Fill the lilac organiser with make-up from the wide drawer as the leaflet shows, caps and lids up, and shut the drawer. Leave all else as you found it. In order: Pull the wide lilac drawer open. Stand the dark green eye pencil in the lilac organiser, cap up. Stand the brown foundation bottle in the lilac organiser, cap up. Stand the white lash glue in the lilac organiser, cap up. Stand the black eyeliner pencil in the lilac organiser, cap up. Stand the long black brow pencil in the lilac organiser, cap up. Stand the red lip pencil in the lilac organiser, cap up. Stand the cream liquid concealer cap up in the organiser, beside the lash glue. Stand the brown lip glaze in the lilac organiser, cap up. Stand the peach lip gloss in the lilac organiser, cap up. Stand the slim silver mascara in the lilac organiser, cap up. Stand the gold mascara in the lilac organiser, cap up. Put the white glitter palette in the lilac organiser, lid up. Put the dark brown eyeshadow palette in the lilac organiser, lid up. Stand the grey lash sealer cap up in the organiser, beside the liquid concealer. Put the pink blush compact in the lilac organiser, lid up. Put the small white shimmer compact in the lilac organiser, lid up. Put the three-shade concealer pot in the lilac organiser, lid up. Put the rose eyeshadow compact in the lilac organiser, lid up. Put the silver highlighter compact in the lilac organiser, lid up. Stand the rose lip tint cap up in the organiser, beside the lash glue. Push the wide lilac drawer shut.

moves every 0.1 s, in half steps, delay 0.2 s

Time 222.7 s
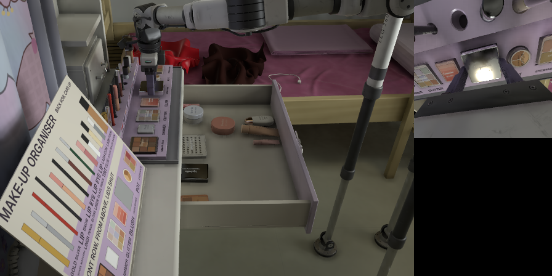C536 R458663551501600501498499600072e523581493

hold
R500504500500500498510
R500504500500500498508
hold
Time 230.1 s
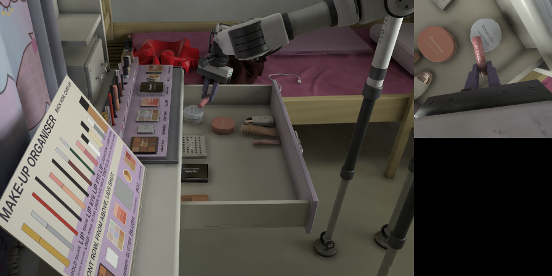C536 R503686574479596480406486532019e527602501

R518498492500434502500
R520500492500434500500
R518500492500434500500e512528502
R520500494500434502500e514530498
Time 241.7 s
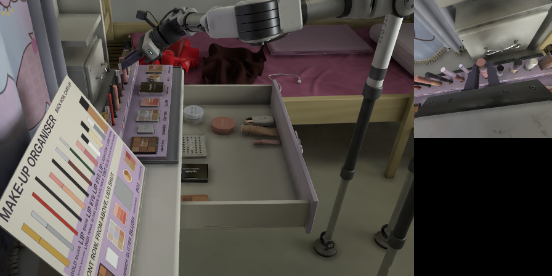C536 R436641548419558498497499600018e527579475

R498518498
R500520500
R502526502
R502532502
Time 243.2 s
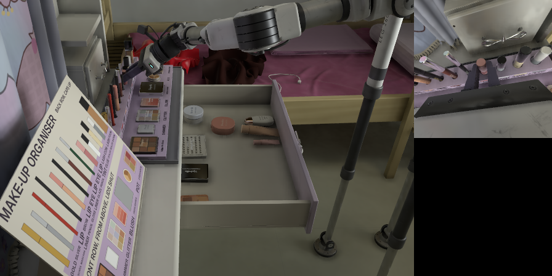C536 R436652548419558498497499600024e528585477

hold
hold
hold
hold
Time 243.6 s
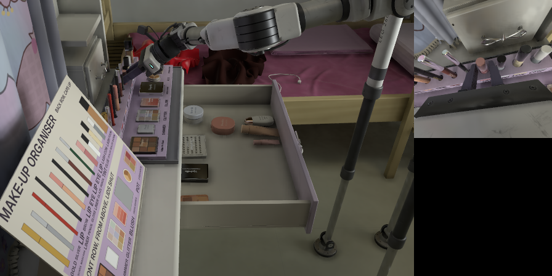C536 R436652548419559498497499600026e528585477

R502496500
R514484500
R532474502
R556468506500500494500
R578474510500500486500
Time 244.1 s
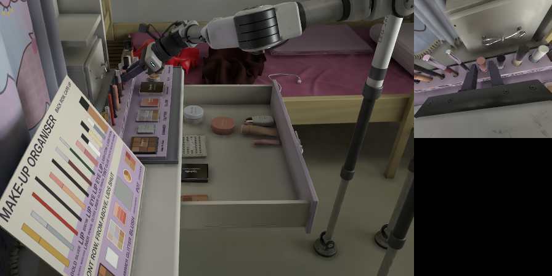C536 R440649548419559498497499600026e528583475

R606496516500500472500
R630518522502500458500
R644528526502500450500e504498490
R648528526500500450500e502508498
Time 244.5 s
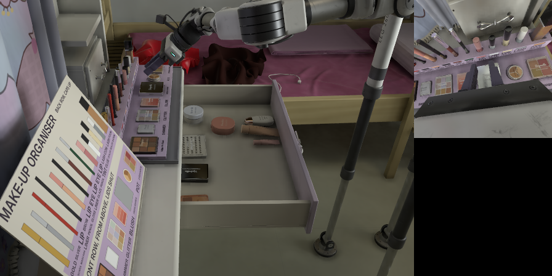C536 R462648551432573498497499600026e529578470

R650528526500500454500e502514498
R650528526502500458500
R648528526502500464500
R646526524500500472500
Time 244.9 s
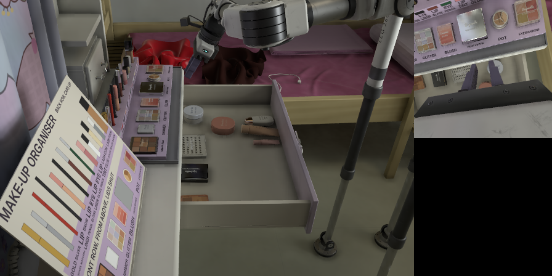C536 R494653556460592499497500600026e530581469

R646526522500500480500e498534518
R644526522500500488500e496540526
R642528522500500492500e494542538
R642526522500500494500e492544548
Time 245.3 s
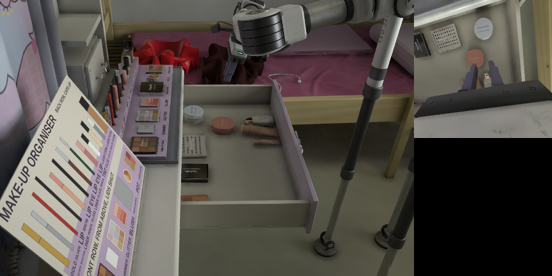C536 R525659561474596499497500600026e529587473

R642526520500500494500e494550560
R640526518500500494500e496554568
R630524518e502558576
R616524516e506558578
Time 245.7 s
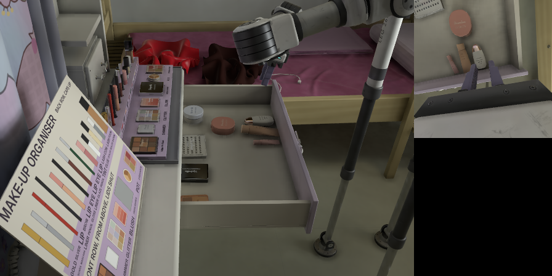C536 R556664565477597499497500600026e528597485

R584530512500500500500e508544568
R550540506500500506500e500516560
R520552502500500512500e496496558
R500558500498502516500
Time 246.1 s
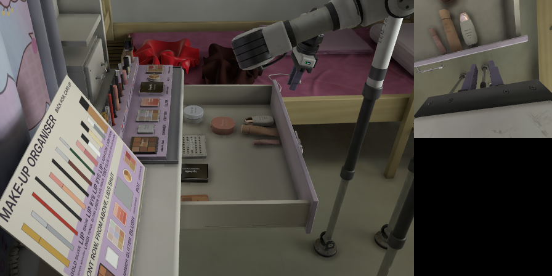C536 R574671567476597499497500600026e529606501

R486548500498500514500
R478530500500500508500
R468512500
R458504498
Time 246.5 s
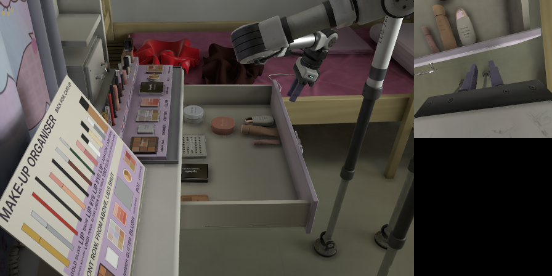C536 R572681568466594499497500600026e529606507

R446500498
R434500498500500500500e492472460
R410500498e490462452
R398500496e492458452
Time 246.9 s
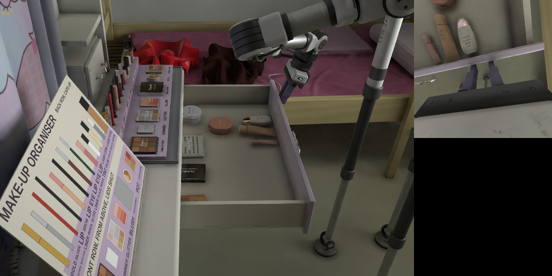C536 R562682567467594499497500600026e527601501

R392500496e496466450
R392498496e502480452
R390498496e502480460
R390498496
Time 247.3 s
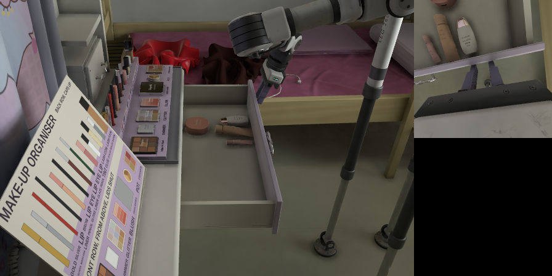C536 R540682567467594499497500600026e526594490

R390498496
R390498496
R390498494
R394500494
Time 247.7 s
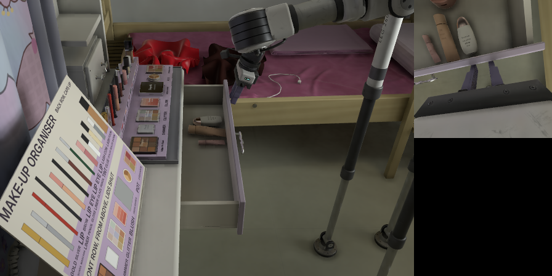C536 R518682566467594499497500600026e526589486

R400498496e498492502
R412498496e500500500
R434498496e500500502
R454500498
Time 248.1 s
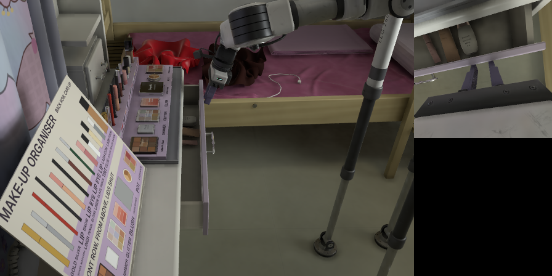C536 R497682565467594499497500600026e525587486

R468500500
R472500500
R474500500
R476500500
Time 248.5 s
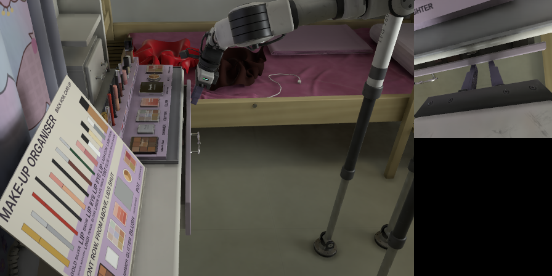C536 R489682565467594499497500600026e525586487

R484500500
hold
hold
hold
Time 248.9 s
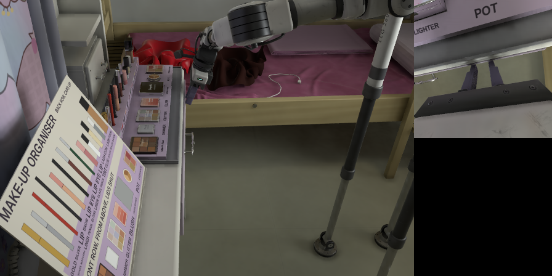C536 R486682565467594499497500600026e525586487

R496500500
R494500500
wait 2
R520494500500500502540
R548486500500500502540
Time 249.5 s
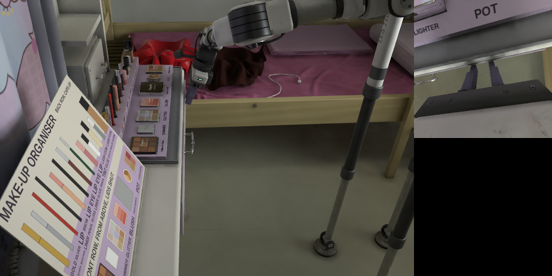C536 R486682565467594499497500600026e525586487

R576480490500502498540
R588474480500500494540
R600468468500500490531
R610466464500500488500
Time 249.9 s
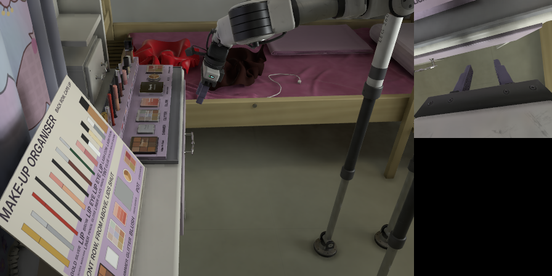C536 R500677563468595499497500600063e526583482

R612464460500500488500e516486448
R608466462500500488500e516488452
R588472470500498490500
R564480478500498492500
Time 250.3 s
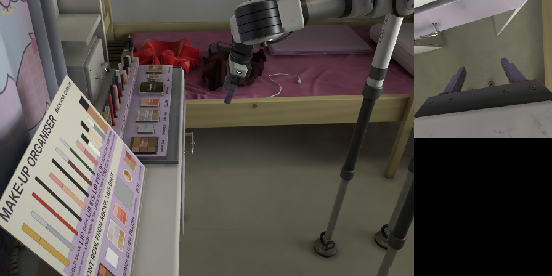C536 R524670554476597500498500600080e529579472

R534490488500500494500
hold
R500500500
R500500500
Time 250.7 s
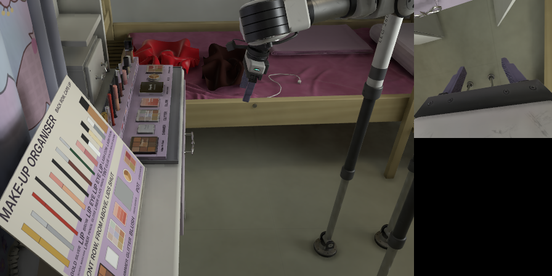C536 R532667551479598500497500600080e530578468

hold
hold
hold
hold
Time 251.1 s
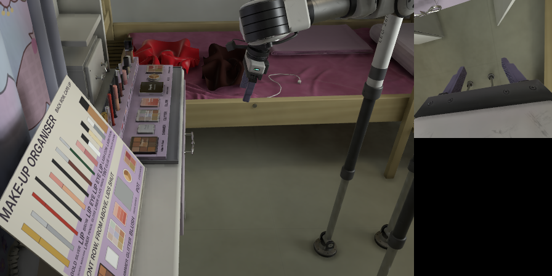C536 R532667551479598500497500600080e530578469

hold
hold
hold
hold
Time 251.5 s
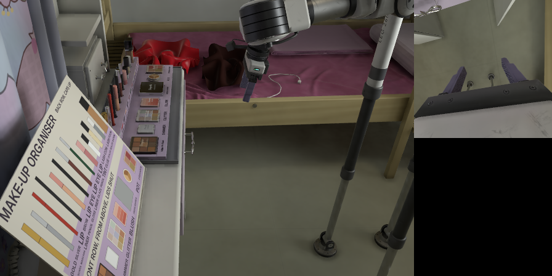C536 R532667551479598500497500600080e530578469

done
